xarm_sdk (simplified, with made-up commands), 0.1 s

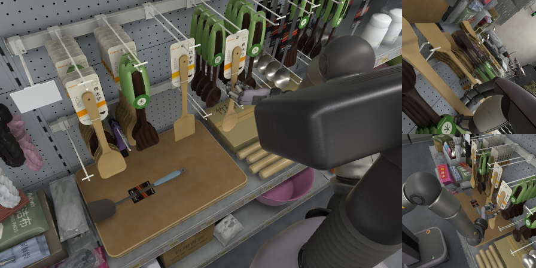R 566 -250 431, 100 0 0, 0 100 0, 17, tips 12 24 104, 20 53 105, 5 53 105, -9 36 47. Camera 36 216 1014, 54 -36 -76, -53 -85 2
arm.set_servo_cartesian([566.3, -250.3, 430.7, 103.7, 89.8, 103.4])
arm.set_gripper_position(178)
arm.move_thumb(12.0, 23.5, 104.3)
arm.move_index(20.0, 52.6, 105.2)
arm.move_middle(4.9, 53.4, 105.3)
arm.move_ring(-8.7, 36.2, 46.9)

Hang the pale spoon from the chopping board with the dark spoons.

arm.set_servo_cartesian([570.4, -250.1, 428.3, 99.6, 89.8, 99.4])
arm.set_gripper_position(16)
arm.move_thumb(15.0, 40.5, 99.3)
arm.move_index(19.0, 44.6, 102.2)
arm.move_middle(4.5, 44.2, 101.8)
arm.move_ring(-8.6, 35.5, 47.1)
